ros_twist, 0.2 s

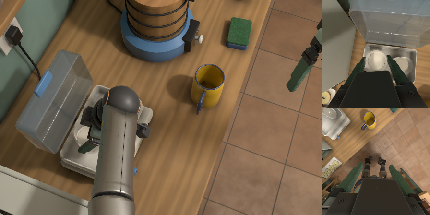R 410 13 409, 0 0 -100, 0 -100 0, 80. L 570 428 157, 24 37 -90, 84 -54 0, 63. Camera 218 396 1001, 38 -17 -91, -40 -92 0

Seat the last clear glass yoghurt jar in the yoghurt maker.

right_twist: {linear: {x: 0.000, y: 0.000, z: 0.000}, angular: {x: 0.00, y: 0.00, z: 0.00}}
right_gripper: {position: 0.080}
left_twist: {linear: {x: -0.002, y: -0.002, z: -0.110}, angular: {x: 0.01, y: 0.02, z: 0.00}}
left_gripper: {position: 0.053}
